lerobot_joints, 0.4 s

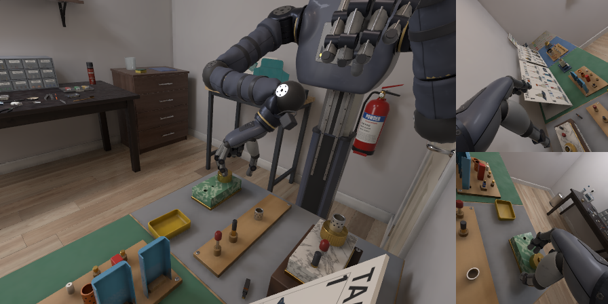R joints 58 14 -82 95 29 -114 121, 506 -57 93, 0 1 -100, 64 -77 -1, 47, tips 14 15 125, 24 77 125, 6 78 125, -10 41 64, -21 39 58. L joints 58 13 -19 105 17 -111 23, 609 164 388, 17 0 -98, -98 0 -17, 96, tips 15 12 123, 21 -106 124, 4 -106 125, -13 -107 122, -28 -104 102. Torso joints 803. Camera 940 249 404, -71 -56 -44, -64 76 7
{"right_j1.pos": 58.3, "right_j2.pos": 14.2, "right_j3.pos": -81.5, "right_j4.pos": 95.3, "right_j5.pos": 28.8, "right_j6.pos": -114.0, "right_j7.pos": 121.3, "right_grip.pos": 49, "right_thumb_x.pos": 14.1, "right_thumb_y.pos": 15.4, "right_thumb_z.pos": 124.6, "right_index_x.pos": 23.8, "right_index_y.pos": 77.3, "right_index_z.pos": 125.3, "right_middle_x.pos": 6.0, "right_middle_y.pos": 77.7, "right_middle_z.pos": 125.5, "right_ring_x.pos": -9.7, "right_ring_y.pos": 40.6, "right_ring_z.pos": 64.1, "right_little_x.pos": -21.2, "right_little_y.pos": 38.8, "right_little_z.pos": 58.0, "left_j1.pos": 58.0, "left_j2.pos": 12.9, "left_j3.pos": -19.5, "left_j4.pos": 105.4, "left_j5.pos": 16.6, "left_j6.pos": -111.1, "left_j7.pos": 23.5, "left_grip.pos": 100, "left_thumb_x.pos": 15.1, "left_thumb_y.pos": 12.0, "left_thumb_z.pos": 123.1, "left_index_x.pos": 21.1, "left_index_y.pos": -105.6, "left_index_z.pos": 124.2, "left_middle_x.pos": 4.0, "left_middle_y.pos": -106.2, "left_middle_z.pos": 125.3, "left_ring_x.pos": -12.5, "left_ring_y.pos": -106.9, "left_ring_z.pos": 121.5, "left_little_x.pos": -28.2, "left_little_y.pos": -104.4, "left_little_z.pos": 102.2, "t1.pos": 802.7}

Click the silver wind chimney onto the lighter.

{"right_j1.pos": 60.6, "right_j2.pos": -1.1, "right_j3.pos": -87.0, "right_j4.pos": 74.3, "right_j5.pos": 30.0, "right_j6.pos": -106.6, "right_j7.pos": 122.5, "right_grip.pos": 49, "right_thumb_x.pos": 15.1, "right_thumb_y.pos": 15.4, "right_thumb_z.pos": 124.6, "right_index_x.pos": 23.9, "right_index_y.pos": 77.6, "right_index_z.pos": 125.3, "right_middle_x.pos": 5.9, "right_middle_y.pos": 77.6, "right_middle_z.pos": 125.5, "right_ring_x.pos": -9.7, "right_ring_y.pos": 40.1, "right_ring_z.pos": 66.0, "right_little_x.pos": -21.0, "right_little_y.pos": 39.1, "right_little_z.pos": 59.6, "left_j1.pos": 58.1, "left_j2.pos": 12.8, "left_j3.pos": -19.5, "left_j4.pos": 105.4, "left_j5.pos": 16.6, "left_j6.pos": -111.1, "left_j7.pos": 23.5, "left_grip.pos": 100, "left_thumb_x.pos": 15.1, "left_thumb_y.pos": 12.0, "left_thumb_z.pos": 123.1, "left_index_x.pos": 21.1, "left_index_y.pos": -105.6, "left_index_z.pos": 124.2, "left_middle_x.pos": 4.0, "left_middle_y.pos": -106.2, "left_middle_z.pos": 125.3, "left_ring_x.pos": -12.5, "left_ring_y.pos": -106.9, "left_ring_z.pos": 121.5, "left_little_x.pos": -28.2, "left_little_y.pos": -104.4, "left_little_z.pos": 102.2, "t1.pos": 802.6}
